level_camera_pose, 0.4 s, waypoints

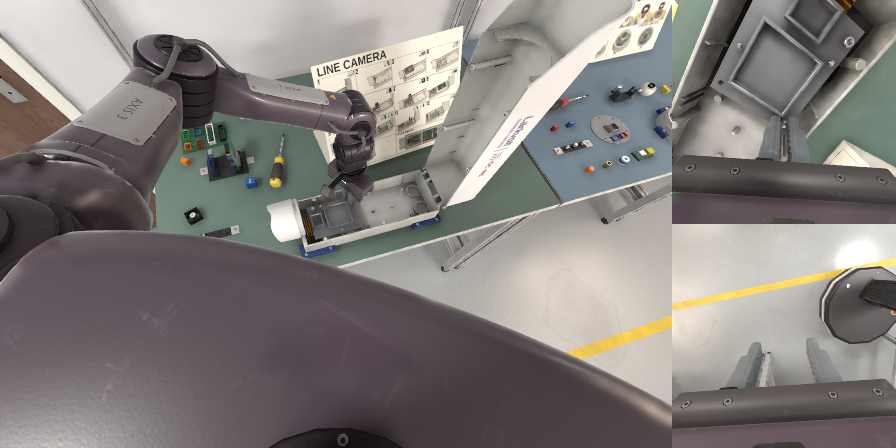R 525 549 -194, 0 100 0, -98 0 -18, 50. L 34 693 388, 0 100 0, -72 0 69, 8. Base. Head 20 66. Camera 1595, 0 91 41, 100 0 0
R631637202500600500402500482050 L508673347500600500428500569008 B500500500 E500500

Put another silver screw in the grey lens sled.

L509673347500600500428500569023
